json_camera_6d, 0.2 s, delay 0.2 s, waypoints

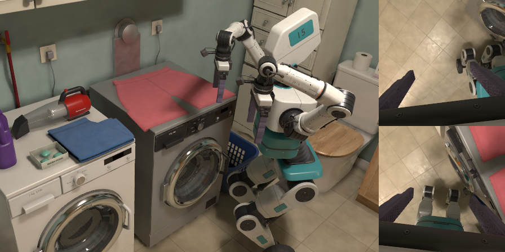R 127 -152 1807, -8 83 56, -7 -56 83, 128. L 242 13 1493, -8 83 56, -6 -56 83, 128. Base. Camera 1937, 8 -83 -56
{"right": {"position": [0.127, -0.152, 1.807], "rotation": [-0.994, -0.033, -0.101, -0.065, -0.561, 0.825], "gripper": 0.128}, "left": {"position": [0.242, 0.013, 1.493], "rotation": [-0.994, -0.034, -0.101, -0.065, -0.561, 0.825], "gripper": 0.128}, "base": [0.000, 0.000, 0.000]}

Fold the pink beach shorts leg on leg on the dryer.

{"right": {"position": [0.128, -0.163, 1.798], "rotation": [-0.994, -0.033, -0.101, -0.065, -0.561, 0.825], "gripper": 0.128}, "left": {"position": [0.244, 0.003, 1.485], "rotation": [-0.994, -0.034, -0.101, -0.065, -0.561, 0.825], "gripper": 0.128}, "base": [-0.003, 0.000, -0.010]}
